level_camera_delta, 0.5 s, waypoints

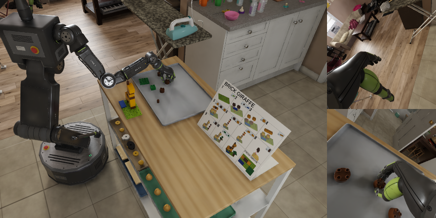R 23 1045 1383, 0 100 -2, 97 0 23, 25, tips 15 27 124, 24 66 125, 6 68 125, -10 42 56, -22 41 52. L -897 735 1793, 0 100 0, -20 0 -98, 96, tips 15 12 123, 21 -106 124, 4 -106 125, -13 -107 122, -28 -104 102. Base. Camera 1070, 0 69 73, 100 0 0

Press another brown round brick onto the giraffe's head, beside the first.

R501500502500500500485t501512497i499494498m500494498r500502499l500501499 L500500500 B500500500
